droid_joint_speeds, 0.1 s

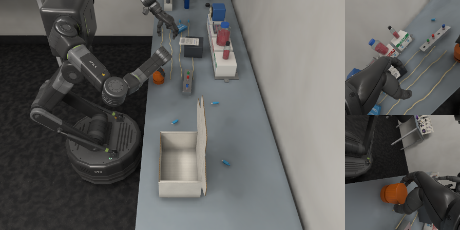R joints 61 41 -69 101 103 -66 -91, 410 -64 65, 27 28 -92, -66 75 3, 64, tips 14 7 124, 24 88 125, 6 86 126, -10 43 56, -22 42 51. L joints 107 51 -112 124 -123 59 -110, 453 153 154, 0 0 -100, -97 26 0, 70, tips 15 -4 125, 24 -89 126, 6 -89 125, -10 -40 66, -21 -39 59. Torso joints 291. Base. Camera 476 -1303 1018, 1 69 -72, 100 0 0

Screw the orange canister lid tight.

[0.42, -0.50, -0.23, -0.59, 0.17, -0.80, 0.53, 0.19, 0.000, 0.000, 0.000, 0.000, -0.012, 0.001, 0.000, 0.000, 0.000, 0.000, -0.007, 0.013, 0.000, 0.000, 0.000, 0.00, 0.00, 0.00, 0.00, 0.00, 0.00, 0.00, 0.27, 0.000, 0.000, 0.000, 0.000, 0.000, 0.000, 0.000, 0.000, 0.000, 0.000, 0.000, 0.000, 0.000, 0.000, 0.000, 0.000, 0.000, 0.000, 0.00]
